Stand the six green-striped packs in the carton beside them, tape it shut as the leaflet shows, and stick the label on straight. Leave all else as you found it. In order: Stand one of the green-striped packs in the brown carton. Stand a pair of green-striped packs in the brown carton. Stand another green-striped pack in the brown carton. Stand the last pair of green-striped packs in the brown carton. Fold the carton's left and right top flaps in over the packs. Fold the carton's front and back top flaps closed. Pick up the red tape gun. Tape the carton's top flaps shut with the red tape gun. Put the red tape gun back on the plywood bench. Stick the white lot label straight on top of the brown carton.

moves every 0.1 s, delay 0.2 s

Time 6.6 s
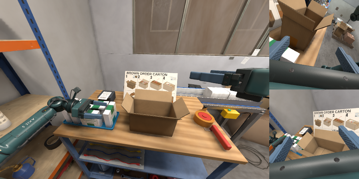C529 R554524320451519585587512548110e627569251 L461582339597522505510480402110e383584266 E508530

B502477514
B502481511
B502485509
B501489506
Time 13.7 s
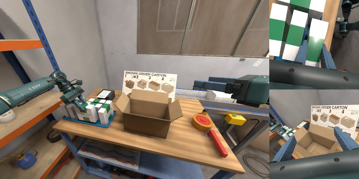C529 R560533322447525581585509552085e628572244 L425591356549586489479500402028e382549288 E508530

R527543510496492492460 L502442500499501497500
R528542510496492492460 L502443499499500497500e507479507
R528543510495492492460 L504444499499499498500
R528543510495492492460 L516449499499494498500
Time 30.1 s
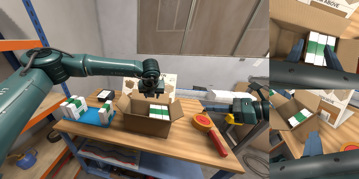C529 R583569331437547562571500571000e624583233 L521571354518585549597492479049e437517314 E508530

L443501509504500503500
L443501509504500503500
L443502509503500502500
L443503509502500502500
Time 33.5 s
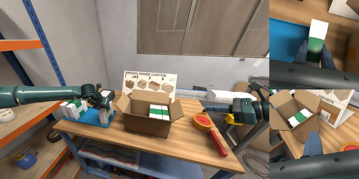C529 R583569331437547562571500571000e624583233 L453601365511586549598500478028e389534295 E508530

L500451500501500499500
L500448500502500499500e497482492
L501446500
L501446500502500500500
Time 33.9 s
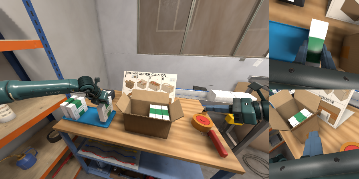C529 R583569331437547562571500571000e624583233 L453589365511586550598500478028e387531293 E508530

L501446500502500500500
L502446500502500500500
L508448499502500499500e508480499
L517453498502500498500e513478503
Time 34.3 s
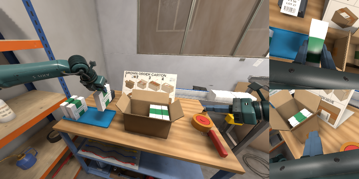C529 R583569331437547562571500571000e624583233 L453567365512584552598500478028e387524290 E508530

L532467495501500498500e520479510
L545482494500500498500
L553493493500500498500
L554498492500499497500
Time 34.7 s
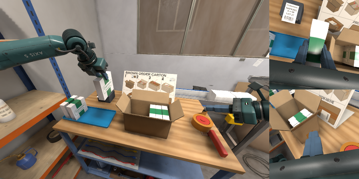C529 R583569331437547562571500571000e624583233 L461548364513583554598499478028e393515292 E508530

L554500492500499497500
L554500492500500497500e537487515
L554500492499500497500e539487513
L553500492499500497500
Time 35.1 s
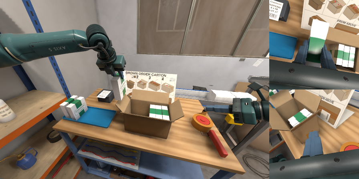C529 R583569331438547562571500571000e624583233 L483546361515583554598496479028e406510300 E508530

L552505492499500497500
L548513492498500498500
L533529494496501499500
L517540497494501500500
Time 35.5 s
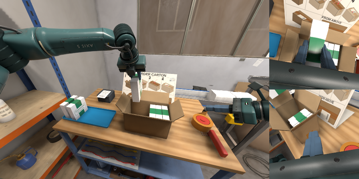C529 R583569331438547562571500571000e624583233 L505547358518583553597492479028e423506306 E508530

L504531499
hold
hold
hold
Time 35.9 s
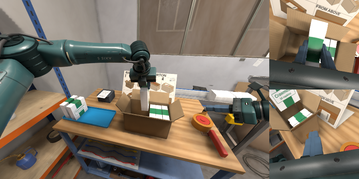C529 R583569330438547562571500571000e624583233 L514559356519586547597490479028e431510310 E508530

L500500500
L500504500
L500523500
L499544501e501514507
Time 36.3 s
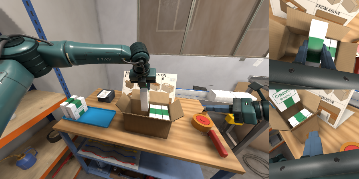C529 R583569331437547562571500571000e624583233 L514560356519586548597490479028e431510310 E508530

L499550501
L500544500
L500540499
L500539500
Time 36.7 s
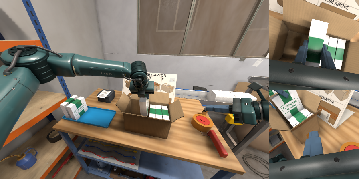C529 R583569331437547562571500571000e624583233 L514576356519586547597490479028e431516312 E508530

L501538500
L503534500
L506526499
L509518498500500500510e513507503
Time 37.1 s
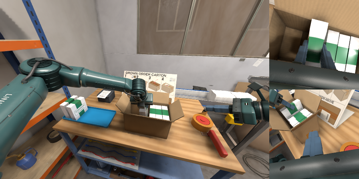C529 R583569331437547562571500571000e624583233 L515593356519586547597490479028e432524315 E508530

L506509498
hold
L500499500
hold
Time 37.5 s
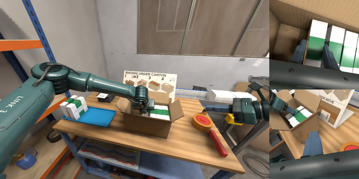C529 R583569331437547562571500571000e624583233 L517599355519586547597490479038e436527317 E508530

hold
hold
L500487500
L500473500
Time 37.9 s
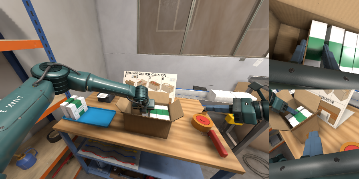C529 R583569331437547562571500571000e624583233 L517599355519586547597490479038e436527317 E508530

L500457500
L498449500500500500540
L489448502500500501540e487474489
L477455504501500501540
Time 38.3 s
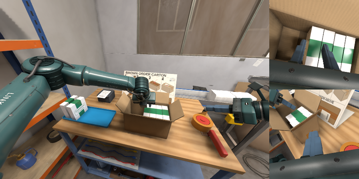C529 R583569331437547562571500571000e624583233 L517586355519586547597490479038e435523315 E508530

L461472506502500501540
L449489508502500502540
L443498510502500502540
L443500511503500502535e454505482
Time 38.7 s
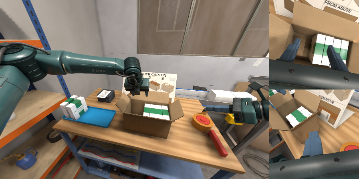C529 R583569331437547562571500571000e624583233 L505570357518585549597491479069e425514311 E508530

L443501510503500502500e456507480
L443500509503500502500e458509478
L443501510502500502500e460511476
L443500510502500502500e463512474
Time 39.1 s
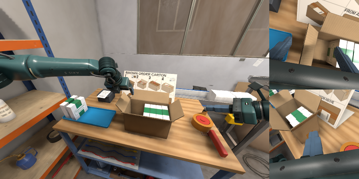C529 R583569331437547562571500571000e624583233 L481570362516584552597495478105e406517303 E508530

L443501510502500502500e466513473
L443500510503500502500
L443501510503500502500
L443501510
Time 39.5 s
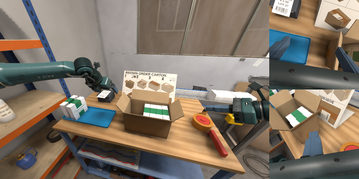C529 R583569331437547562571500571000e624583233 L457570366515582555597498478108e390522292 E508530

L443502509501500501500
L443502509
L443503509e486510479
L443503509
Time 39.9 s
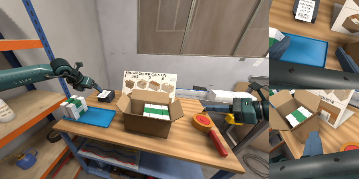C529 R583569331437547562571500571000e624583233 L433571370513581557597500477108e379529281 E508530

L444503509
L444504509
L444503510
L447503509
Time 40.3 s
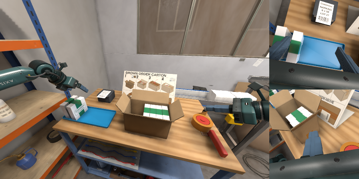C529 R583569331437547562571500571000e624583233 L410572374513581557597500477108e374534273 E508530

L466502505
hold
L500500500
hold
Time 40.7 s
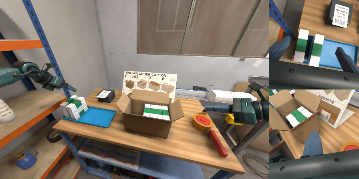C529 R583569331437547562571500571000e624583233 L392573377514581557597500477108e373536271 E508530

L500503501
L499518503497500501500
L499534505494500502500
L499542506493500502500e507499514
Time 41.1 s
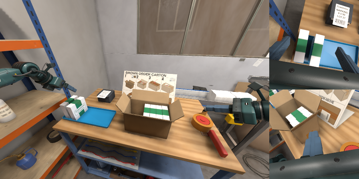C529 R583569331437547562571500571000e624583233 L392574377513581557597500477108e373536271 E508530

L499541506494500502500e508499516
L499533504
L499527501499500500500
L499524500
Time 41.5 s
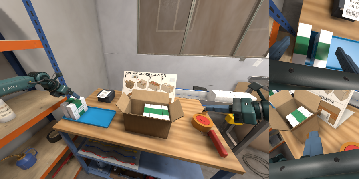C529 R583569331438547562571500571000e624583233 L392591379511586549597501477108e375536277 E508530

L500522500
L501514500
L500505500
hold
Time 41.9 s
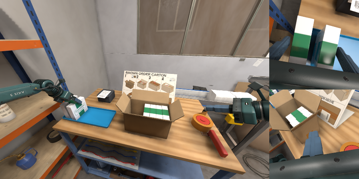C529 R583569331437547562571500571000e624583233 L392600379511586549597500477108e376538278 E508530

L500500500500500500460
L500500500500500500460
L500500500500500500460
L500500500500500500460
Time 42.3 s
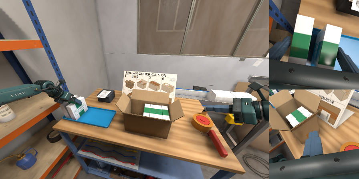C529 R583569331437547562571500571000e624583233 L392601379511586549597500477100e376539279 E508530

hold
hold
hold
hold
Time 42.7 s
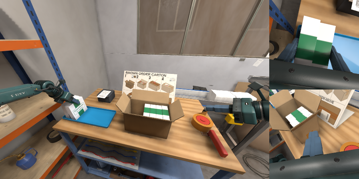C529 R583569331437547562571500571000e624583233 L392601379511586549597500477065e376539279 E508530

hold
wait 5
L500482500
L500463500
L501448500501500500500
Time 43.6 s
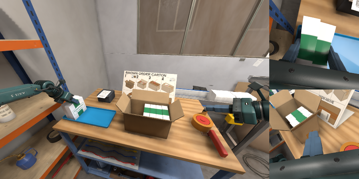C529 R583569331437547562571500571000e624583233 L392601379511586549597500477058e376539279 E508530

L501446500502500500500
L500444500502500499500
L500444500502500499500e502485500
L501443500502500499500e504481502
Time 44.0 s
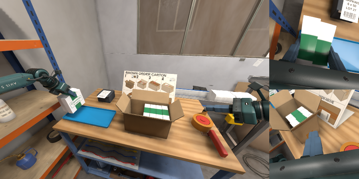C529 R583569331437547562571500571000e624583233 L392582379511586550597501477058e376535277 E508530

L504444500502500500500
L513448498502500500500
L526456496502500499500
L540472493
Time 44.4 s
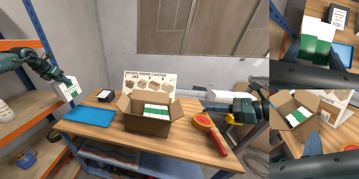C529 R583569331437547562571500571000e624583233 L392559379512584553597501477058e377529277 E508530

L550487492
L555496491
L555499490
L555500490500500500500e509488508
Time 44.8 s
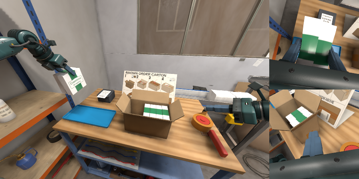C529 R583569331437547562571500571000e624583233 L407546377512583554597500477058e379524278 E508530

L555500490
L556500490
L556500490
L556500490
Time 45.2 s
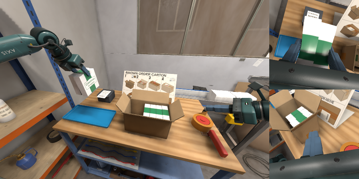C529 R583569331438547562571500571000e624583233 L430546373512583555598501478058e383520282 E508530

L555500490500499500500e524482517
L555500490e527481517
L556499490e530481517
L556500490
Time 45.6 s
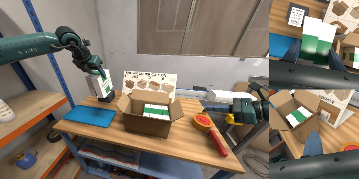C529 R583569331438547562571500571000e624583233 L454546368511583555598501478058e391514290 E508530

L555500490
L555500490
L555500490
L555503490e542488513
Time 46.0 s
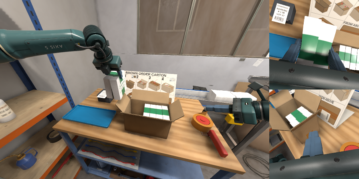C529 R583569331438547562571500571000e624583233 L477546364511583555598501479058e405507297 E508530

L550511490498500500500e541492512
L535529493496500500500e530504513
L518542496494500501500e517513513
L505532498
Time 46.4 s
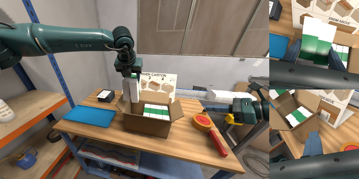C529 R583569331438547562571500571000e624583233 L499549360511583554598501479058e423502303 E508530

L501511499
hold
hold
hold
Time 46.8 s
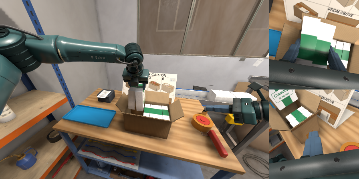C529 R583569331437547562571500571000e624583233 L504560359510586549598501479058e428506307 E508530

hold
L499499500
hold
hold
L500499500
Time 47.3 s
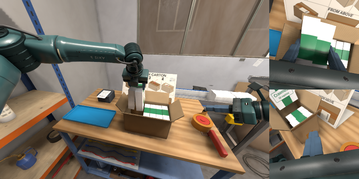C529 R583569331437547562571500571000e624583233 L504560359510586550598501479058e427506307 E508530

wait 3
L500523500
L500544501
L500551501499500500500
L500542501
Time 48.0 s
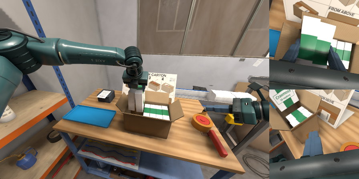C529 R583569331437547562571500571000e624583233 L504566359510586549598501479058e427507308 E508530

L500539499e503514507
L500538500e504514506
L500537500e506516507
L500536500e504517507
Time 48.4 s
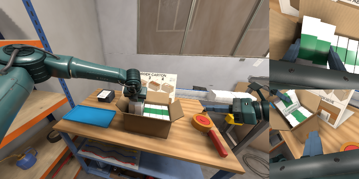C529 R583569331437547562571500571000e624583233 L504584359510587549598500479058e428515312 E508530

L500529500e504512505
L500521500500500500516e502509503
L500510500
L500503500
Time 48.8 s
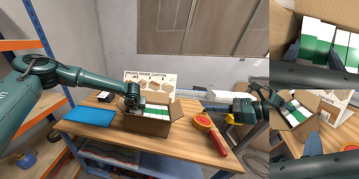C529 R583569331438547562571500571000e624583233 L504598359510587549598500479058e430521314 E508530

hold
hold
hold
hold
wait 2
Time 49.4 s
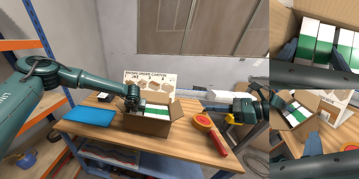C529 R583569331437547562571500571000e624583233 L504599359510587549598500479074e431522315 E508530

hold
R492507512498497498500 L500489500
R483513523496493495500 L500475500
R480516529495492494500 L500460500
R480516528495492493500 L498451499500500500536
R480516528495492493500 L492449497499501500500
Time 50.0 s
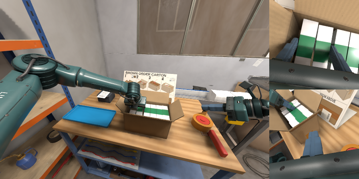C529 R580571335436551558567500574000e624582240 L504595359510587549598500479074e430520314 E508530

R481514526495493494500 L482456495497500501500e480480486
R488509517497495496500 L467472493495500501500e471487485
L459488492494500501500
L467510495494500501500
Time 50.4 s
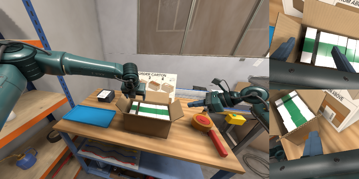C529 R572578347435560546558500581000e618581257 L500575358510588547598500479092e424512309 E508530

L482523499496500501500
L494520501
L498507501499500501500
hold
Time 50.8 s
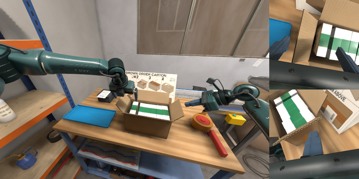C529 R571579348435562545557500582000e617581259 L487576356509591541598500478110e413513306 E508530

L500500500
R497501501 L502501500
R485507504499500499500 L508500498498500500500
R472511507498500497500 L515500497497500500500
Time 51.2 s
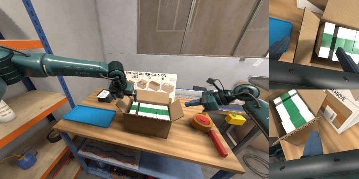C529 R571579348435562545557500582000e617581259 L487578356508591540598501478110e413514306 E508530

R471503507 L521500496497500501500
R477491505 L524501495
R479488505 L527501493
R476490506 L528501493500500499500
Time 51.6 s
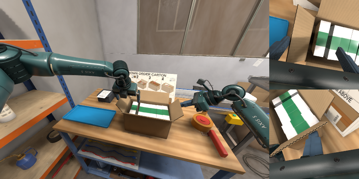C529 R562582351437564543557500582000e614582263 L492578355508593537598501478110e419514308 E508530

R473495506 L526500494e522496504
R473500505 L524501495e521496503
R477508504 L523502495
R481512504 L523503495
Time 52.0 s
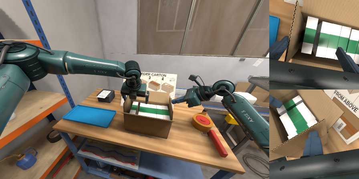C529 R552578353437564543557500582000e610581269 L503578352507593536598501479110e428513311 E508530

R486514503 L520508496
R490515502 L517513497
R493516501 L513516498
R496516501 L510516498
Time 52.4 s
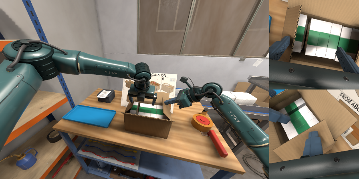C529 R544582355437564544557500582000e606583272 L512580351507593537598501479110e436513312 E508530

R499515500 L507516499
R501513500e497508496 L506515499
R502510500 L509511499
R504504499 L512508498
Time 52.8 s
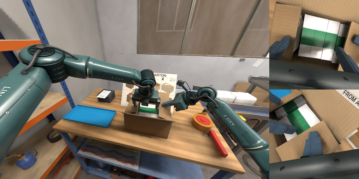C529 R542586355437564544557500582000e605586271 L516586350507593537598501479110e441516314 E508530

R516492498500500501500 L509513498
R529480497502501503500 L504519499
R541480500503500504500 L501516500
R547487506503500504500
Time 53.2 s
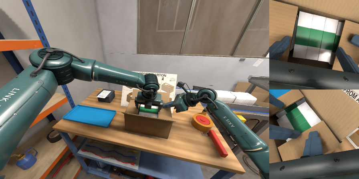C529 R544587355436563544557500582000e606586270 L519590349507593537598501479110e444518314 E508530

R539494523502500504500
R526498540502499504500
R515500551502499503500
R509500554502499502500
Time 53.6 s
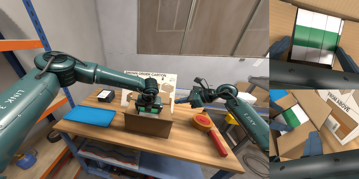C529 R561580358433558547557500582000e611583267 L520594349507593537598501479110e445520315 E508530

R497500549502499502500
R484501542502498502500
R468502527502497502500
R459501513502496502500
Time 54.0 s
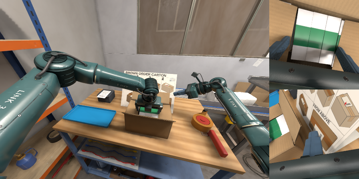C529 R565580379429553546555501583000e601575282 L520594349508593537598501479110e445519315 E508530

R468497495
R484493482e505516489
R494491477
R495491477
